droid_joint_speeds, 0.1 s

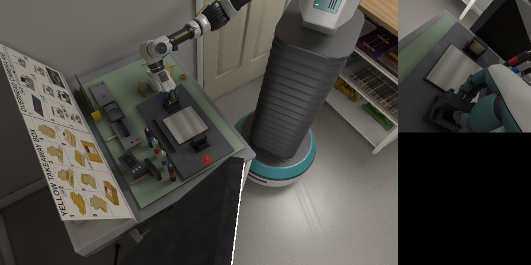R joints 28 41 63 72 -89 -77, 462 -461 908, -1 0 -100, 48 88 0, 15, tips 15 31 124, 24 60 125, 7 61 125, -10 43 56, -22 42 51. Torso joints 448. Base. Camera 1132 50 1948, -46 -25 -85, -47 88 -1

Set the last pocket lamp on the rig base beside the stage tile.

[-0.07, -0.01, -0.02, 0.04, 0.16, 0.07, 1.00, 0.000, 0.000, 0.000, 0.000, 0.000, 0.000, 0.000, 0.000, 0.000, 0.000, 0.000, 0.000, 0.000, 0.000, 0.000, 0.000, 0.000, 0.000, 0.00]
